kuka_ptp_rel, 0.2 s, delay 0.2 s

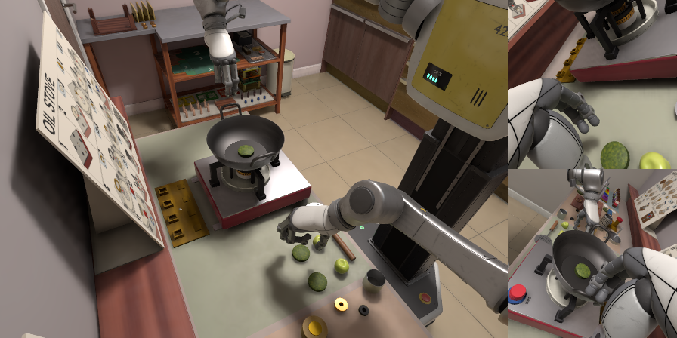R joints 77 96 -84 113 133 -53 -63, 512 -396 268, 0 0 -100, 19 98 0, 55, tips 13 15 134, 26 86 135, 7 86 135, -11 43 71. L joints 49 46 -84 123 22 -56 56, 504 40 68, 0 0 -100, -70 71 1, 55, tips 13 -15 134, 26 -86 135, 7 -86 135, -11 -44 71. Torso joints 792. Base. Camera 799 350 699, -32 -64 -69, -90 44 1

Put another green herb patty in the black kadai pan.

R: PTP_REL {A1 0.03, A2 0.00, A3 0.00, A4 0.03, A5 -0.03, A6 0.00, A7 0.06}
R: GRIP(49.2)
R: SET_thumb({thumb_x 0.5, thumb_y 4.0, thumb_z 0.0})
R: SET_index({index_x -0.1, index_y -3.7, index_z -0.2})
R: SET_middle({middle_x -0.3, middle_y -3.7, middle_z 0.2})
L: PTP_REL {A1 -1.28, A2 -0.42, A3 -0.04, A4 -1.23, A5 -1.33, A6 1.20, A7 -0.26}
L: GRIP(54.7)
